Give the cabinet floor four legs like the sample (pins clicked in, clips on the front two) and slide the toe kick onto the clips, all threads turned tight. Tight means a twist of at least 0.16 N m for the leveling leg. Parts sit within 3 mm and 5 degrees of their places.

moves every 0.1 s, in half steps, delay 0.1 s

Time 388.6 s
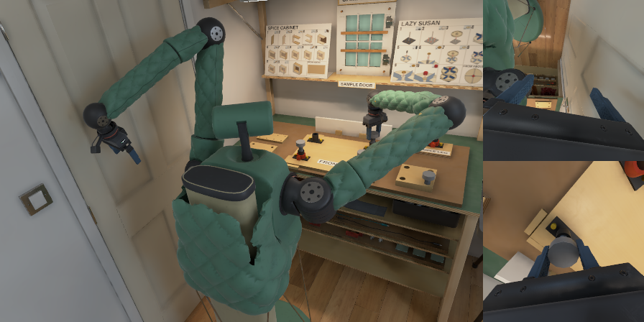C531 R642722633500600500408500460048e654636511 L368645523507594534420485558110e458555572

hold
hold
hold
R498498499500476500500
R498500499500434500500
R499502498500402500500
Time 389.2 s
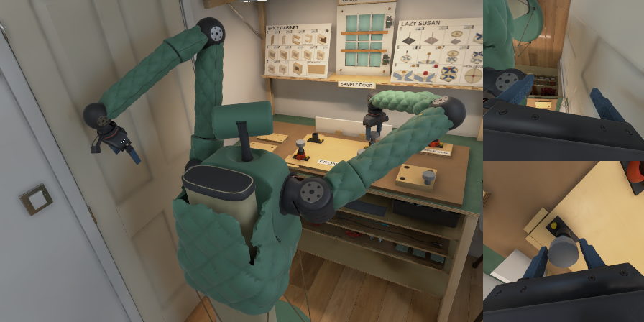C531 R642722633500600500414500450060e654637511 L367645523507594534420485558110e458555572

R499500498499390498500e508528506
R498498499502388499500
R496496499502384499500
R498496499500384500500e506526506
R496494501499386498500
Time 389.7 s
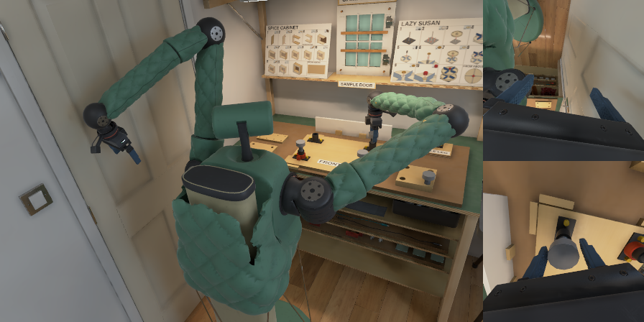C531 R642723633500600501494501400060e657644509 L368645523507594534420485558110e458555572

R498496501499382498500
R498498499500386500500e504522507
R498496499500384500500
R498496499502386499500
R498496499500384500500
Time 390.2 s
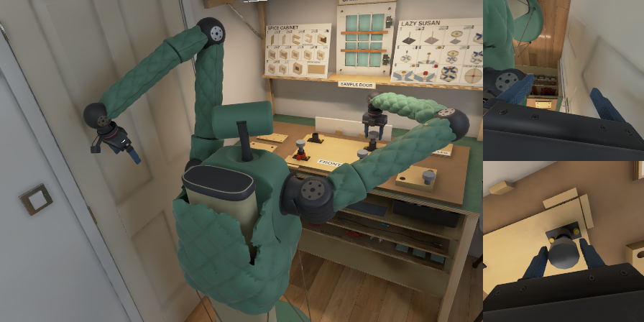C531 R642722633500600500583500445060e658648509 L368645523507594534420485559110e458555572

R498496499500386500500e502518508
R496498499499386498500
R496496499501386498500
R496496499500386500500e502520508
R498496499500384500500
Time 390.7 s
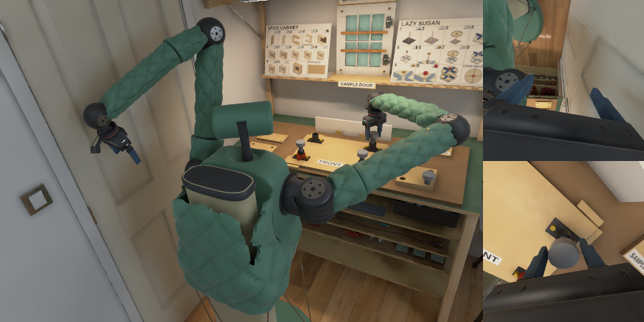C531 R642722633500600501591499542060e660653509 L367645523507594534420485559110e458555572

R498496501500384500500
R498496499500386500500e501518510
R498494499500386500500
R498496499499384498500
R498498499499386498500e500516508
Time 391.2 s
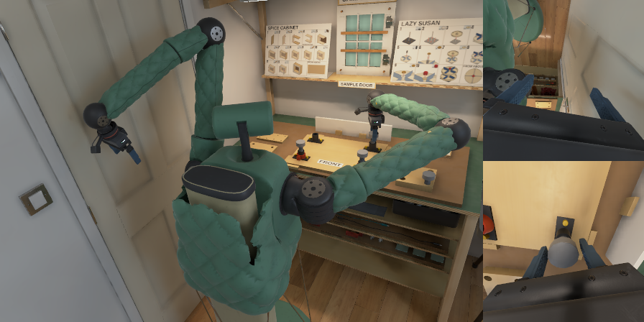C531 R642722633500600500510500599060e661656508 L368645523507594534420485558110e458555572

R498496501500386500500
R498494499500384500500e500512508
R498496499500384500500
R496496499500386500500
R498498499499386498500e499514511
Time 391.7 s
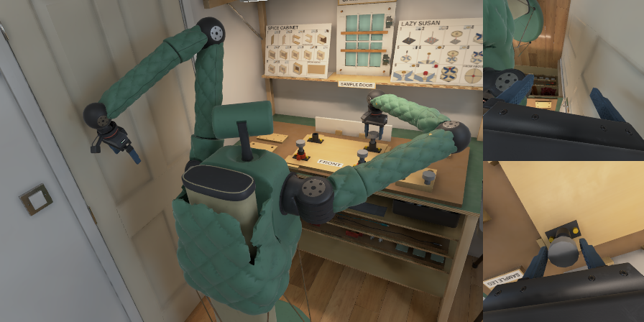C531 R642722633500600501420499560060e661659508 L368645523507594534420485559110e458555572

R498496501499406498500
R496494501500448500500
R496496499
hold
hold
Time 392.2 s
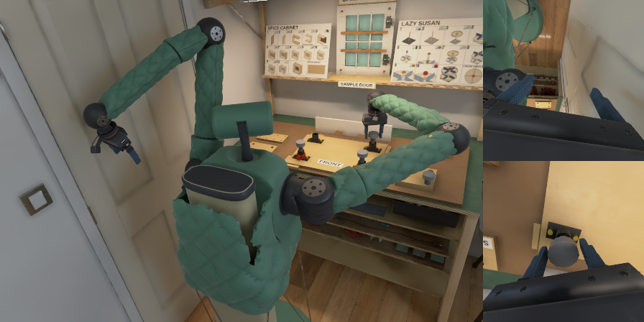C531 R642722633500600500401500511060e662661509 L368645523507594534420485559110e458555572

hold
R498496501500500500460
R498496501500500500460
R498496499500500500460
R498498499500500500490
R498498499500502500490
R496500499500514500490
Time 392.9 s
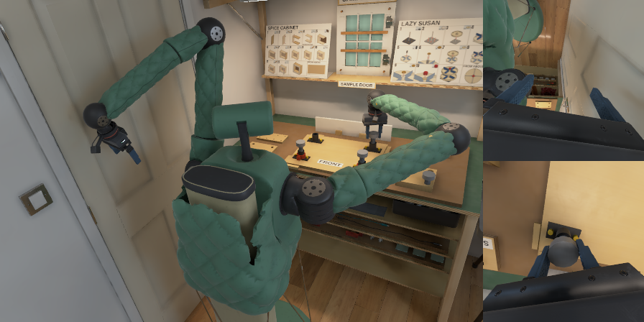C531 R642722633500600500401500511049e662661508 L368645523507594534420485558110e458555572

R496504499500532500500
R496504499500562500500e497496509
R498504499500588500500
R496504499500602500500
R496504499500608500500
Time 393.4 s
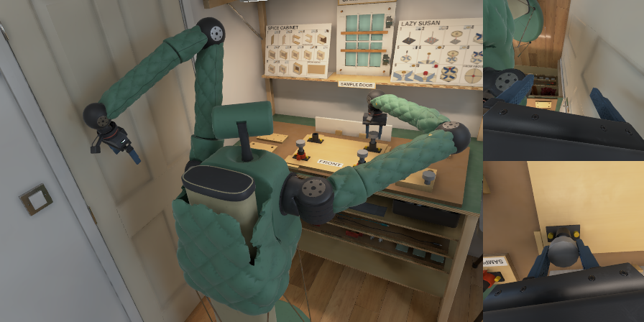C531 R642722633500600501418500557049e661660509 L367645523507594534420485558110e458555572

R496504499500608500500e497496509
R498504499500610500500
R498504499500608500500e496490507
R496504499500606500500
R496504499500608500500
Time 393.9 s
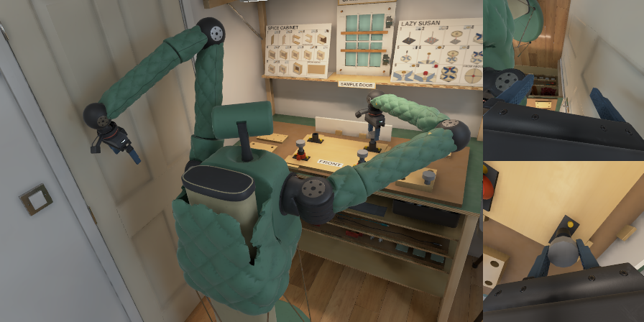C531 R642722633500600500490500600049e661657509 L368645523507594534420485558110e458555572

R496504499500608500500e496494507
R496504501501606502500
R496504501500608500500e495490506
R496504501502608499500
R496504501502608499500
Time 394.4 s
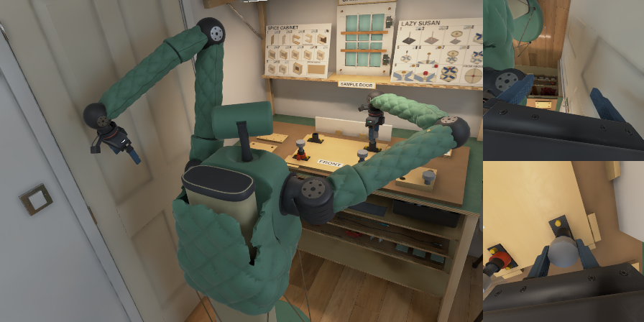C531 R642722633500600500575500566049e660654509 L367645523507594534420485558110e458555573

R496504501501608502500e496492507
R496504501502610501500
R496504501502610499500
R498504501502608499500e494490508
R498504501500608500500
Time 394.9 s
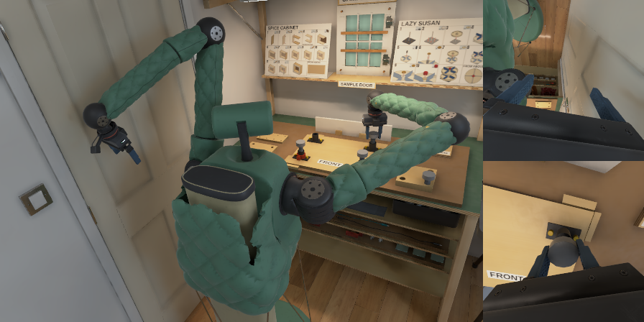C531 R642722633500600500597500477049e659651509 L367645523507594534420485558110e458555573

R498504501502606499500
R498504501502582499500
R498504501502558499500e496494507
R498504501502544499500
R498504501502542499500
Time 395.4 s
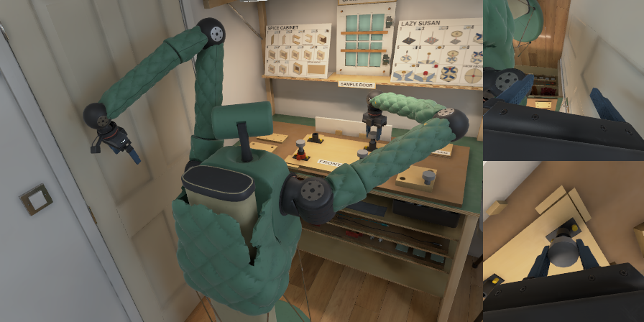C531 R642722633500600500549500413049e658646510 L368645523507594534420485558110e459555573

R498504501502540499500
R498504501502540499500
R500504500502528499500
R500504500
hold
